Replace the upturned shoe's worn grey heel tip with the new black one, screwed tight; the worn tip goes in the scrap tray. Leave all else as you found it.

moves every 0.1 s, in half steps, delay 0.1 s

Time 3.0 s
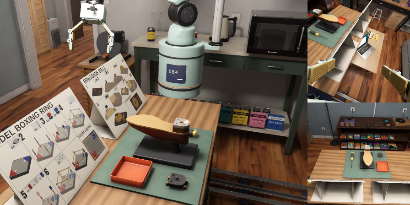C525 R422597602493586450400493503176e474416661

hold
R500492500
R500478500
R500468500
R500466500
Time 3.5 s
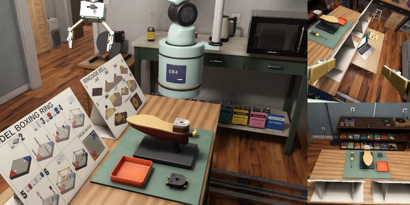C525 R422593602493586450400493503176e478414663

R500470500
R500474500
R500482500
hold
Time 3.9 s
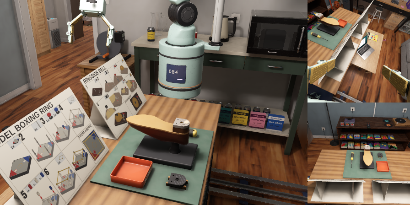C525 R422587602493586450400493503176e483412665

hold
hold
hold
B500502501
B500508503
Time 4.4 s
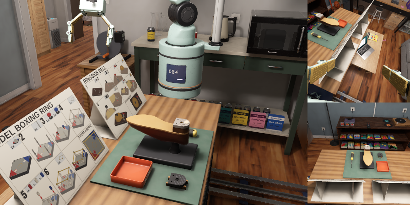C525 R422587602493586450400493503176e483412665

R501498499 B500516507
B500525511
B500532514
B501539516
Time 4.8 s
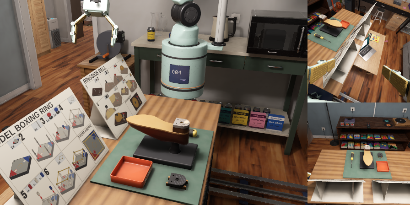C525 R432587596495586450400494500176e494412660

B501545519
B501551522
B503555524
B505559525
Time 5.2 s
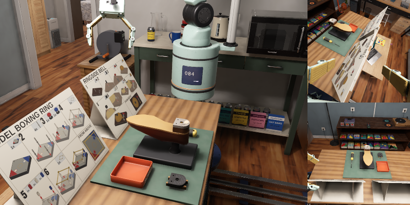C525 R458587583497586450400493494176e517411650

B506563527
B507565528
B509566528
B510566528
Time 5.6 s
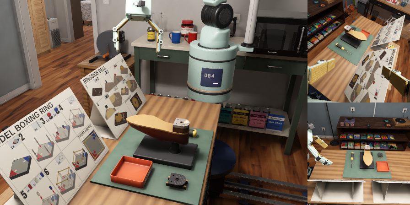C525 R494587565501586450401493486176e548411636

B511565528
B513563527
B514559526
B514555524
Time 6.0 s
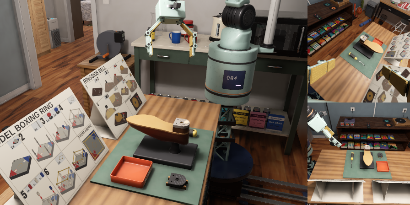C525 R532587548505587450403493478176e579411623

B513550522
B512545520
B512539518
B511532515
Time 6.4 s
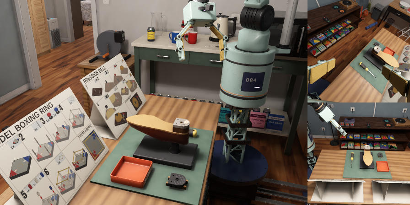C525 R562587536508587451405493471176e603411614

B508526512
B506518508
B504510504
hold
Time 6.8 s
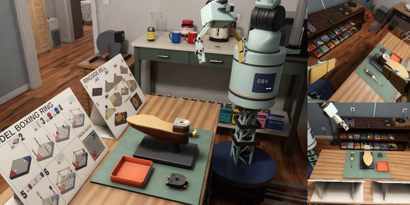C525 R577587530510587451406493468176e613411610

hold
hold
hold
hold
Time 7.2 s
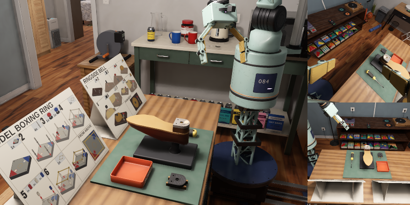C525 R577587530511586451406493468176e612411610

R499506499503484506460
R497514497505466514460
R492520494508450520460
R492522494512438524460
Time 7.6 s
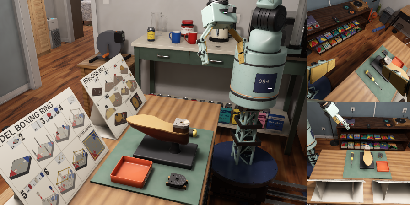C525 R577589529513588455414488451166e610413607

R489528494515428527460
R487532493515422527460
R486536491515418527460
R487538493518416527460
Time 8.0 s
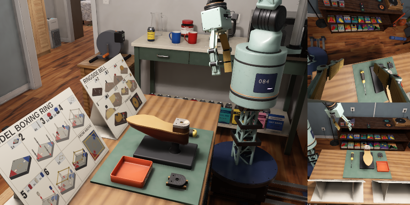C525 R574595528516595473458481411109e607418597

R486540491521416527460
R486544488522412526500
R488546487525412523500
R488546487529412522500
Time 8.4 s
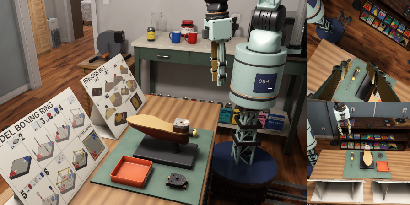C525 R571604526508600496526494404062e607426581

R486550486532412519500
R485552484535414519500
R483552485538416519500
R485552487541420517500
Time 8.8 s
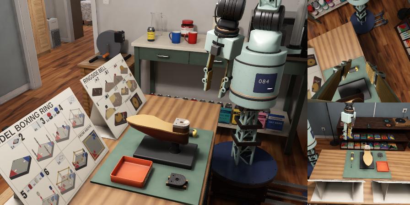C525 R567615523490597520580520443061e610438561

R483550488543424517500
R480550488546426517500
R480548488549432520500
R479550490549436520500
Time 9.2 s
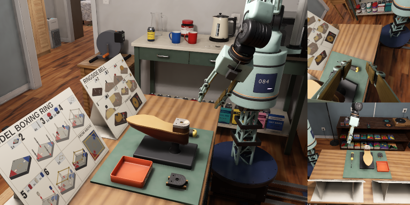C525 R562626520464585538593537505061e617454539

R479548490550438521500
R479544492553442521500
R480544491552446522500
R480542494550452524500
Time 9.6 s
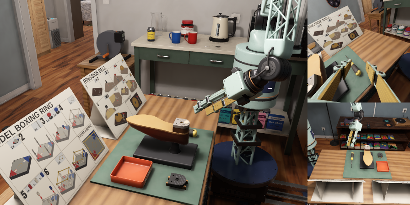C525 R557636517435562544573534559062e625477520

R483538497549456522500
R487538495546462522500
R490532498539468521500
R493528498532472519500
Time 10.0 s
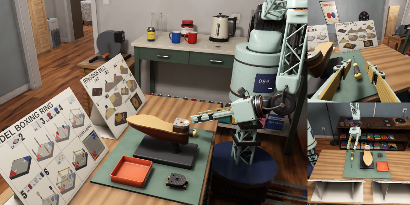C525 R553645515415536539547516587061e631501506

R494522503526478516500
R497520503522482512500
R500514503517488509500
R500506503510492507500
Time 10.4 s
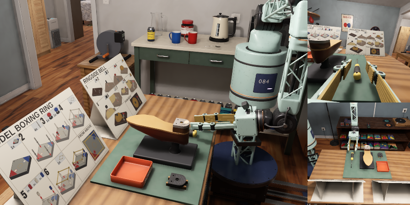C525 R552649515407521531532502595062e633515501

hold
R500502503
hold
R500502500
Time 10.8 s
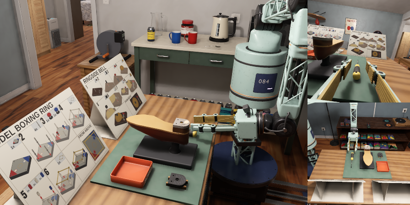C525 R552650515406517529529500596062e633517500

hold
hold
R491512503501500501500
R483524502503500503500
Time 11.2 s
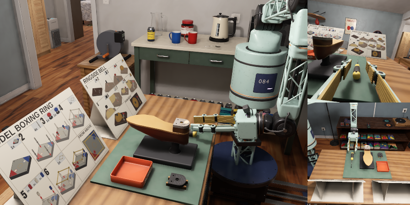C525 R552651516406517529529500596061e633519500

R479534501504498507500
R480534502503498511500
R483534505503498511500
R486530502503498509500
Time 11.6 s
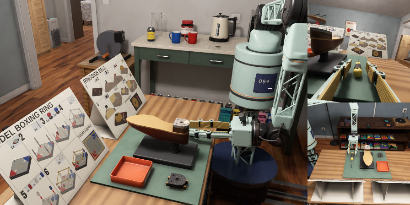C525 R547658516405510529529500596061e629532498

R491522503501498504500
R494516500
R497508500500498500500
hold
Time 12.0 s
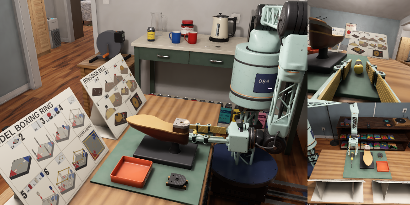C525 R546662516405508529529500596061e627538497

hold
R501500501500500500460
R500500500500500500460
R500500500500500500460
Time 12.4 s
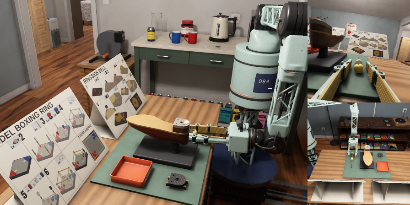C525 R546662516404508528529500596049e628538497

R500500500500500500460
R500500500500500500466
hold
hold
hold
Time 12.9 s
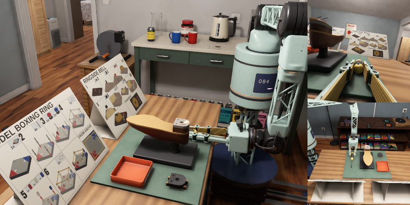C525 R546662516404508529529500596032e627538497

R501480499
R504456499499500499500
R507430496497500491500
R509416492493502487500
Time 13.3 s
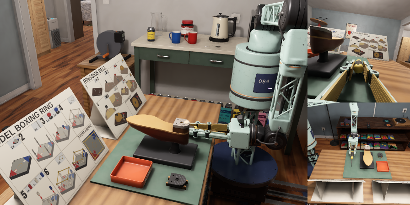C525 R546654516404510527527500596032e629527499

R509412489482506487500
R509414486472508488500
R507416485465510489500
R506418483456514489500
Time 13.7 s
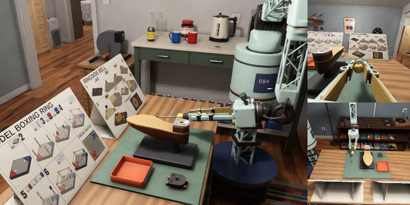C525 R549634513407525527531516594032e631496508

R505422482448518489500
R502422482444522490500
R499422479437528491500
R498420477431532491500
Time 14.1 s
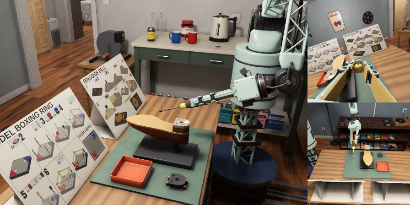C525 R549617509414544526548551572032e631468524

R495420477424540490500
R491418473415552489500
R487422471414562488500
R482428473415568487500
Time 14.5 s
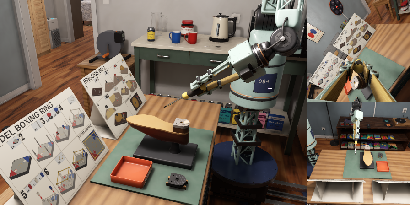C525 R548600503428566523569572507032e628445545

R481436474420574488500
R479442473425578488500
R477450473431582488500
R475458474435588487500
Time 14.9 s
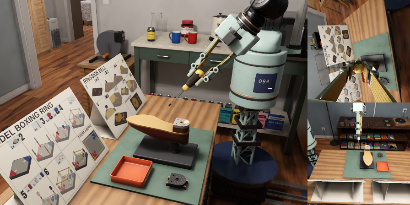C525 R543586497447583517554548431032e622434560

R474464475441592484500
R474470475445594483500
R474474478452596485500
R474480478458600485500
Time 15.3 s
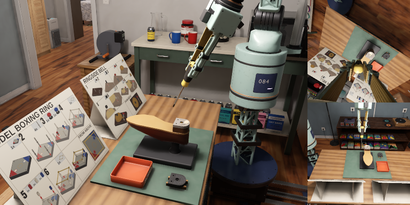C525 R538579492468594511491508401032e613432567

R475488477464600482500
R475492477469600482500
R476496478475600482500
R479502478479596484500
